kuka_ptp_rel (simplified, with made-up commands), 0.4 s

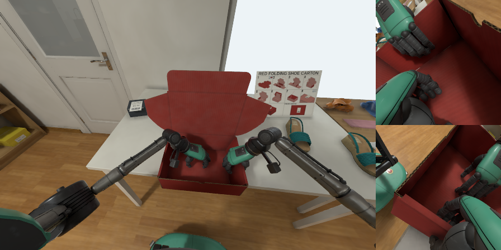R joints 32 43 -41 103 69 -82 -53, 408 -166 829, 0 -24 -97, -3 97 -24, 26, tips 15 34 122, 21 75 126, 4 75 125, -12 76 121, -28 69 109. L joints 31 24 -45 93 61 -68 -46, 428 10 797, 1 -1 -100, -12 99 -1, 53, tips 17 -13 124, 21 -81 125, 4 -82 125, -13 -83 121, -28 -85 109. Torso joints 297. Base. Head 7 39. Camera 113 9 1358, 72 10 -68, 12 -99 -1

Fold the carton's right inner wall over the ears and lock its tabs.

R: PTP_REL {A1 2.68, A2 -1.27, A3 -3.34, A4 0.64, A5 -5.49, A6 -4.33, A7 3.86}
R: GRIP(8.3)
R: SET_thumb({thumb_x -1.3, thumb_y -9.6, thumb_z 4.2})
R: SET_index({index_x -0.5, index_y 1.2, index_z 0.5})
R: SET_middle({middle_x 0.0, middle_y -0.6, middle_z 0.5})
R: SET_ring({ring_x 0.0, ring_y -2.6, ring_z 0.0})
L: PTP_REL {A1 -0.01, A2 0.01, A3 0.00, A4 0.06, A5 -0.03, A6 -0.01, A7 0.04}
L: GRIP(54.6)
